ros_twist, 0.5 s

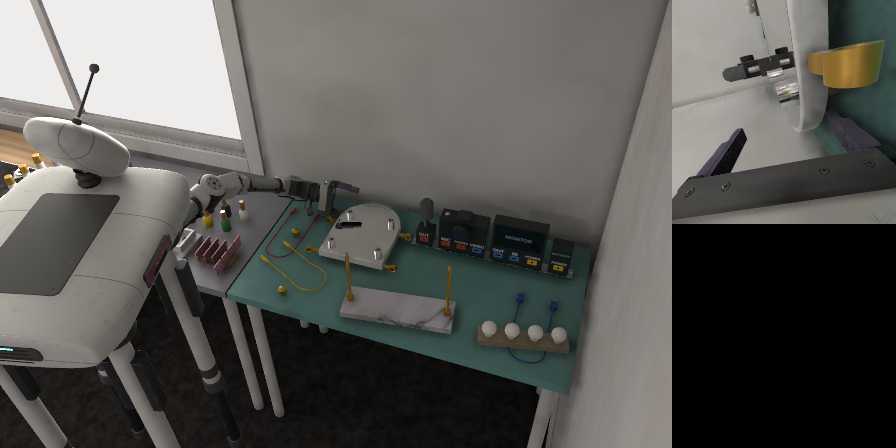R 808 -483 69, -15 -97 -18, 2 18 -98, 110. Base. Camera -825 -754 1415, 74 15 -66, 14 -99 -8

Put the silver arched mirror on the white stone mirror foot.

twist: {linear: {x: -0.008, y: -0.048, z: 0.001}, angular: {x: 0.00, y: 0.00, z: 0.00}}
gripper: {position: 0.110}
cmd_vel: {linear: {x: 0.000, y: 0.000}, angular: {z: 0.000}}
